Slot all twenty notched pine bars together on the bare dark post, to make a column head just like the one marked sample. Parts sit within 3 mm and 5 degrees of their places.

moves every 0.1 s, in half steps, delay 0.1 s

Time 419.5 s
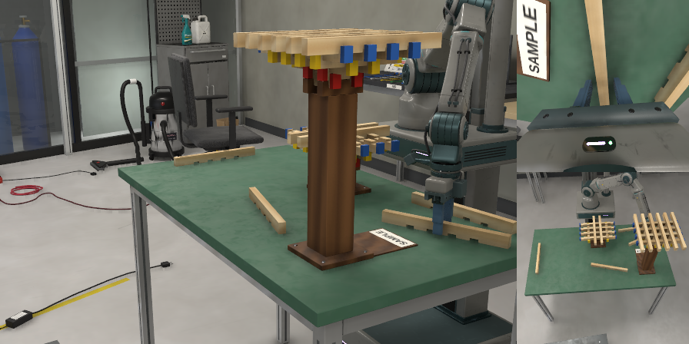C514 R601624590500600500562500579040e626502646

R500500500500500500460
hold
hold
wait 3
R499472503
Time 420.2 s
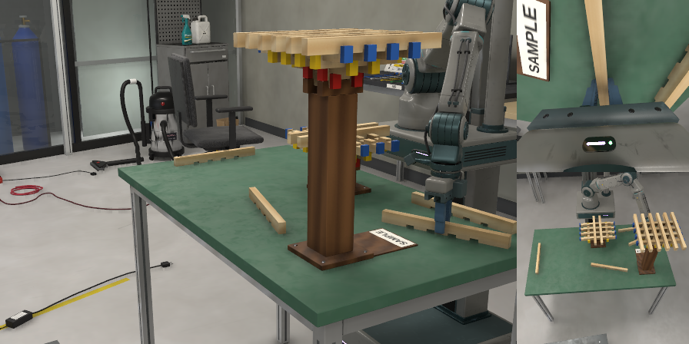C514 R601624590500600500562500579018e626502646

R495444507500496500500
R485420527500484500500
R473414547500472500500
R466414562500464500500
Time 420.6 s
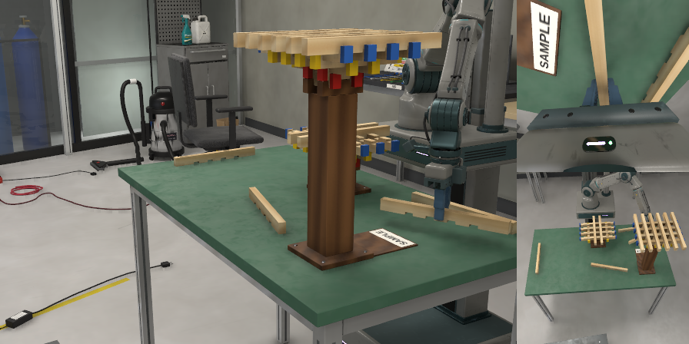C514 R599614592500600500558500582018e626495651

R462422572500462500500
R459428575500460500500
R459430575502460499500
R459430575503460501500
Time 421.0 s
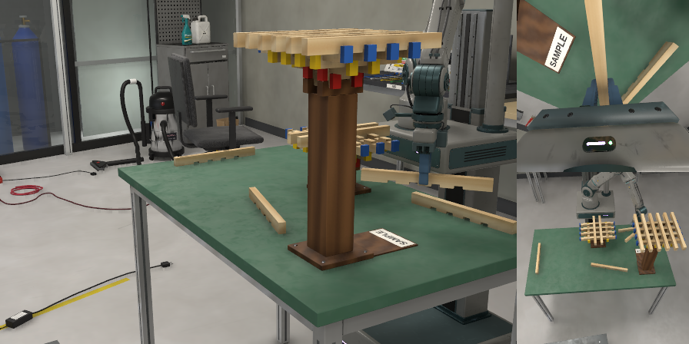C514 R592597606500600499534501594018e620479665

R458430576501462502500
R457436579500462500500
R454442583502460499500
R450454587503460501500
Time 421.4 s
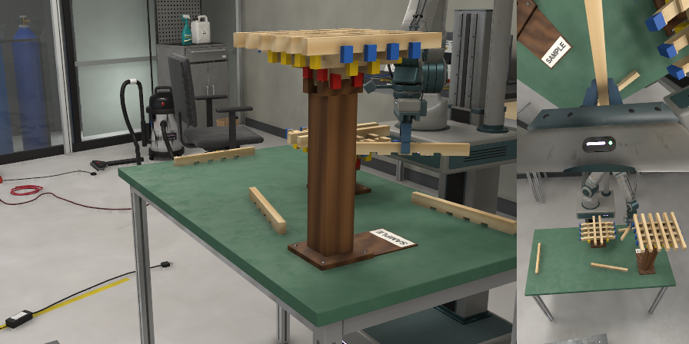C514 R583583622500600499506501600018e615467682

R448464591501462502500
R448478595500462500500
R447490598500464500500
R447502598501464502500
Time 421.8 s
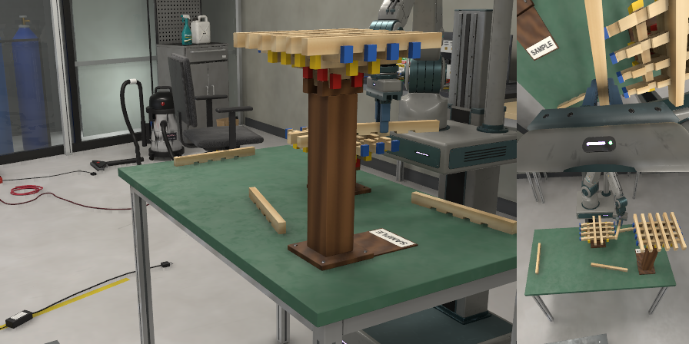C514 R573575641500600499477501597018e612460697

R450512592501466502500
R464524566502474499500
R479532537502484499500
R492522514501492502500
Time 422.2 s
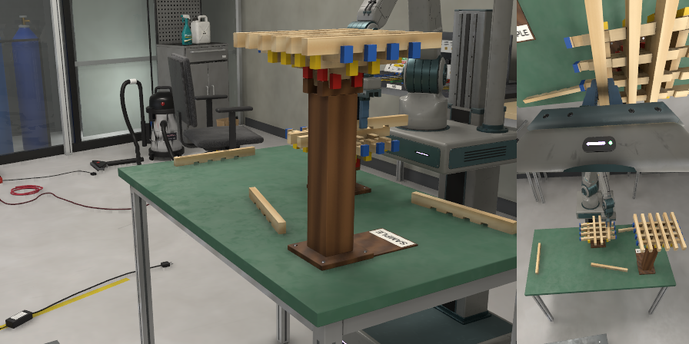C514 R563577659501600499455501589018e609458705

R497508504
hold
hold
R499510498502500499500
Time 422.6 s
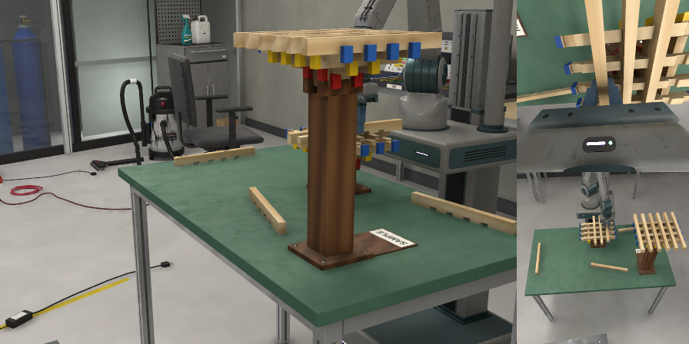C514 R562580661500600500452500588018e607459704

R499520498501500497500
R499522498
R500516500
R500512500
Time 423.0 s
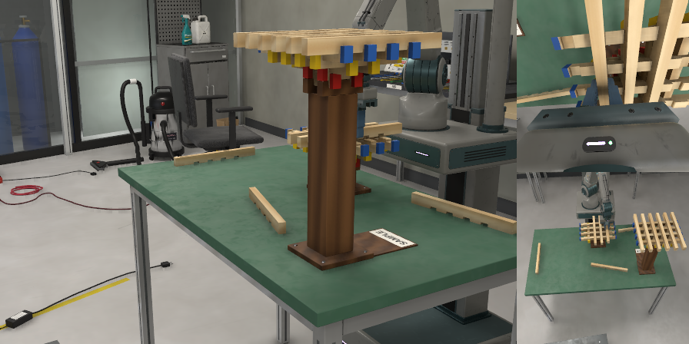C514 R562584661501600500452500588018e606460701

R500514500
R500512500
R500508500
hold
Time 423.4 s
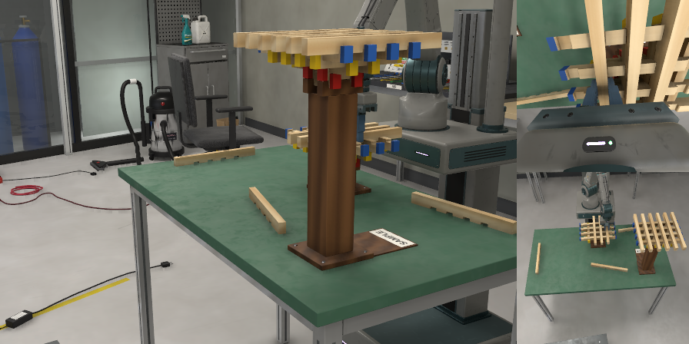C514 R562587661501600500452500588018e604461699

R500500500
hold
hold
R500500500500500500523
hold
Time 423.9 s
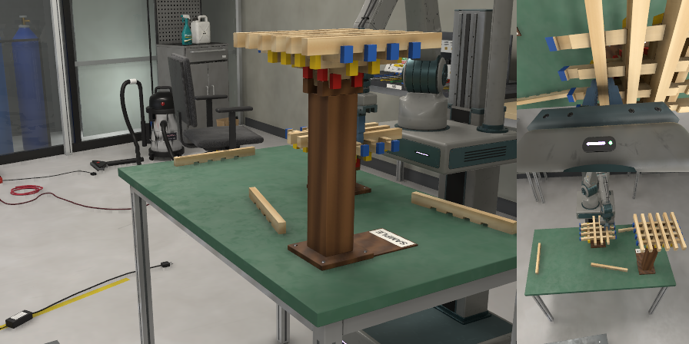C514 R562587661501600500452500588018e604461699

hold
hold
R500486500
R500460500
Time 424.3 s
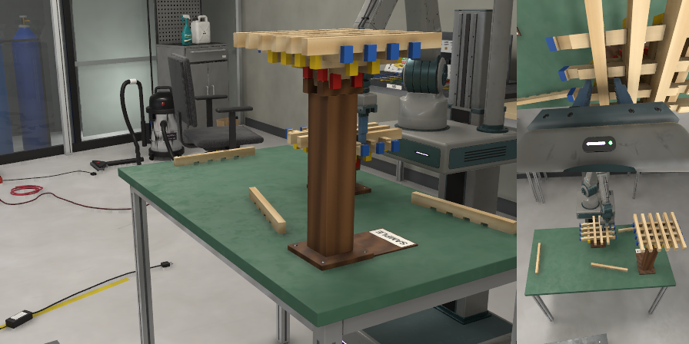C514 R562587661501600500452500588041e604461699

R509440495500506500500
R525436484500520500500
R543454469500530500500
R556482457502536499500
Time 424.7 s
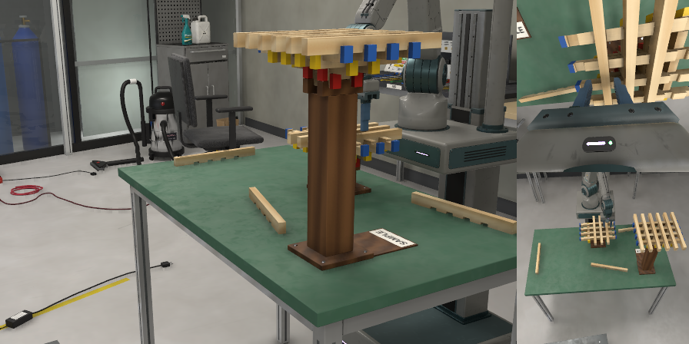C514 R564577659501600500458501591041e609458706

R563508453502538499500
R562520454500540500500
R559526458500540500500e518506467
R557530459500540500500
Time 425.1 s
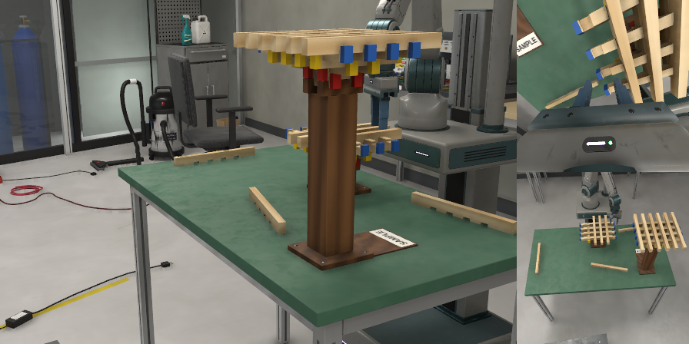C514 R576576650501600500484500599041e613458704

R557534459499538498500
R556534460499538498500
R554534461500540500500
R556534460500540500500
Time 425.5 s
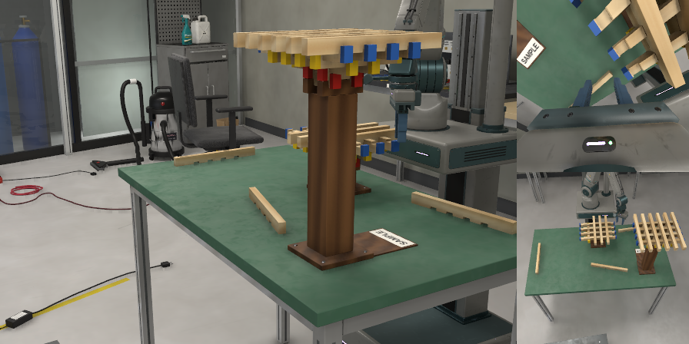C514 R588583641501600500512500599041e616461695

R556534460500538500500
R554534461498538501500
R554536461498540501500
R556536460499540498500
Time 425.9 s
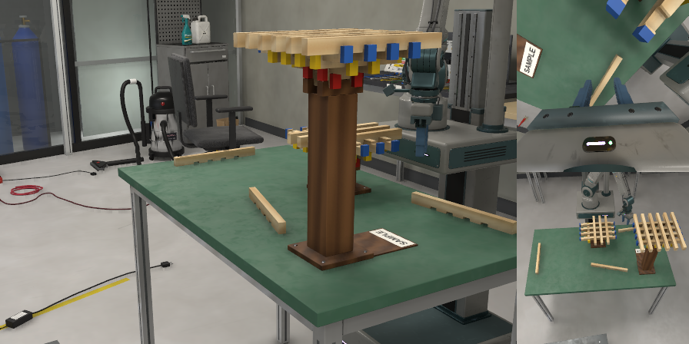C514 R601591632500600500543500590041e623466683

R556536460499538498500
R554536461500538500500
R552538462500538500500
R549542464500538500500
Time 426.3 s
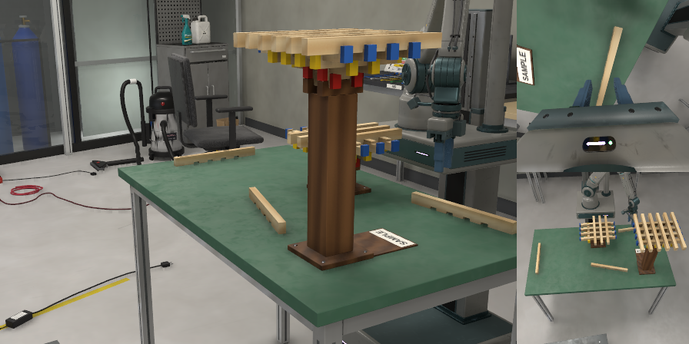C514 R611598624500600500564500577041e629470676

R539544471500534500500
R526540481499524498500
R514528492499514498500
R503512498
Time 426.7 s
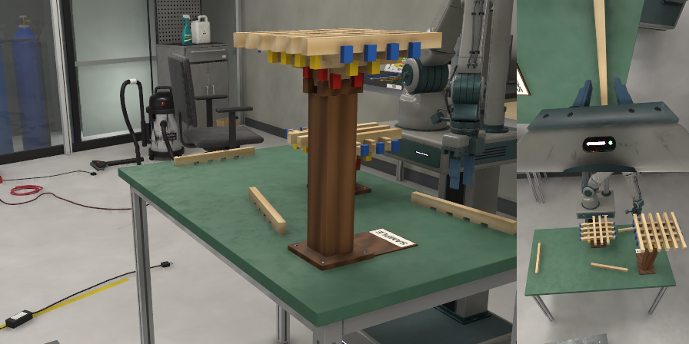C514 R619607618500600501580500560041e636477668

hold
R500500500
hold
R499512498
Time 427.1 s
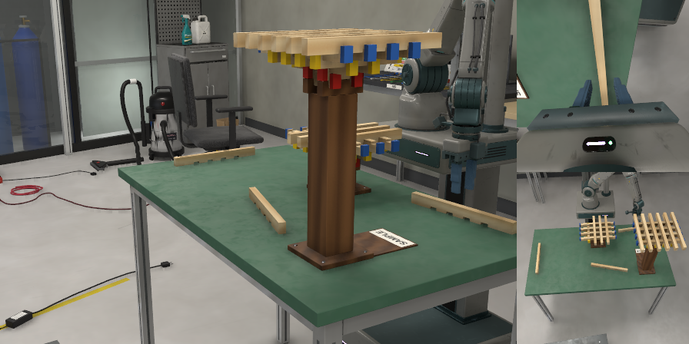C514 R620609618500600500582500557041e636478667

R497536499
R497556499
R500560500
R500550500
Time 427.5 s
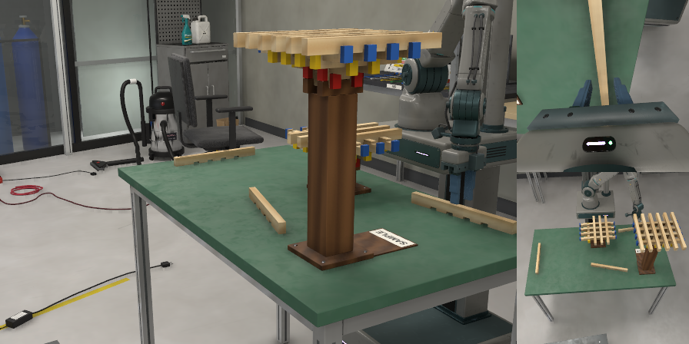C514 R620618618500600500582499558041e635484661

R500536500
R500520500
R500508500
hold
